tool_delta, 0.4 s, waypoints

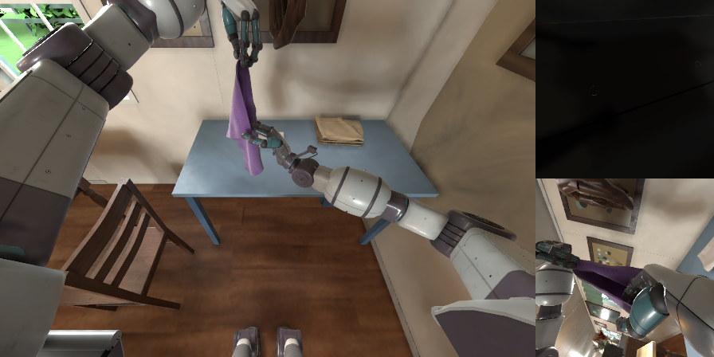R -72 369 519, -92 -38 -9, -10 1 100, 27, tips 22 35 153, 30 81 155, 6 82 154. L -66 178 599, 6 98 -19, -73 17 66, 0, tips 22 -42 155, 29 -61 154, 6 -59 154. Base. Head 0 50. Camera 1544, 0 77 64, 100 0 0

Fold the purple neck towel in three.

R500504500499500499489t500505500i500492500m500492500 L500500499500500499500t501476492i500511495m500504498 B500501500 E504500
